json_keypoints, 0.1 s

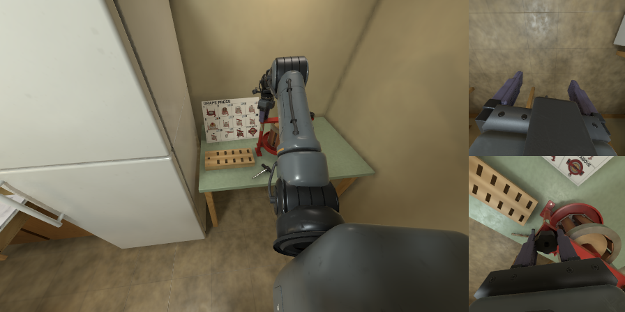R 57 -892 1022, 0 1 -100, -55 -84 -1, 41. L 350 160 773, 0 0 -100, 0 -100 0, 94. Base. Head -85 46. Camera 166 -80 1532, 5 -69 -72, -100 -8 0
{"right": {"points": [57.0, -893.7, 1142.3, 73.2, -866.8, 1022.6, 40.2, -917.5, 1022.0]}, "left": {"points": [349.9, 159.9, 892.7, 349.8, 102.9, 772.7, 349.9, 216.9, 772.7]}, "base": [0.0, 0.0, 0.000], "head": [-1.492, 0.804]}

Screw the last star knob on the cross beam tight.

{"right": {"points": [57.9, -896.0, 1143.3, 72.7, -871.6, 1023.6, 42.6, -917.3, 1023.0]}, "left": {"points": [350.1, 159.3, 892.8, 350.1, 102.3, 772.8, 350.1, 216.3, 772.8]}, "base": [0.0, -0.2, 0.000], "head": [-1.489, 0.804]}
